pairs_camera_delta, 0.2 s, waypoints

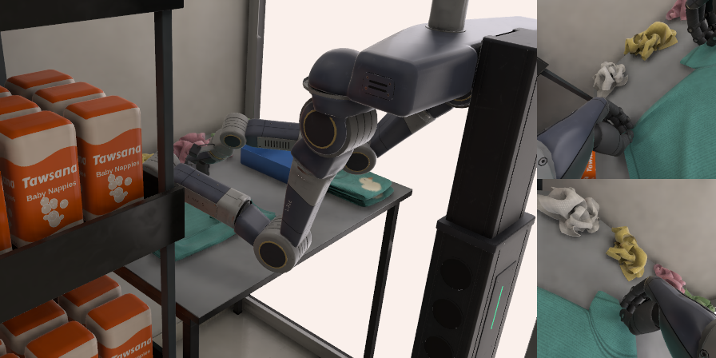R -192 24 1633, -10 88 47, -70 -39 59, 0, tips 16 45 121, 21 58 125, 4 57 124, -12 55 122, -28 57 110. L -315 113 1436, -10 88 47, 70 39 -59, 0, tips 17 -44 121, 21 -58 125, 4 -56 124, -12 -55 122, -28 -57 109. Base. Camera 1560, 6 -90 -44

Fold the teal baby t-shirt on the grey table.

R: position x=+1 y=+2 z=+0 rotation rx=-0.1 ry=+0.1 rz=-0.2 thumb thumb_x=+1 thumb_y=+10 thumb_z=-4 index index_x=-1 index_y=-10 index_z=-3 middle middle_x=+0 middle_y=-2 middle_z=-1 ring ring_x=+0 ring_y=-1 ring_z=+0 little little_x=+1 little_y=-2 little_z=+0 | L: position x=+0 y=+1 z=+1 rotation rx=-0.1 ry=+0.1 rz=-0.1 thumb thumb_x=+0 thumb_y=-10 thumb_z=-4 index index_x=-1 index_y=+9 index_z=-3 middle middle_x=+0 middle_y=+4 middle_z=-1 ring ring_x=+0 ring_y=+1 ring_z=+0 little little_x=+0 little_y=+1 little_z=+0 | base forward=+0 left=+0 turn_left=+0.0
